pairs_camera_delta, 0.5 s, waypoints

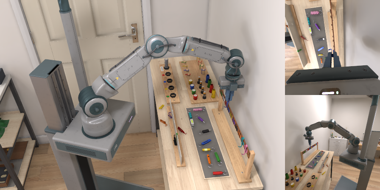R 421 14 1501, 5 78 62, 100 -7 2, 6. Base. Camera 1218, -7 -78 -62

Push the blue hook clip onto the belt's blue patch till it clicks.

position x=+12 y=+20 z=+18 rotation rx=+0.2 ry=+0.4 rz=-0.5 grip=+1 | base forward=+0 left=+0 turn_left=+0.0
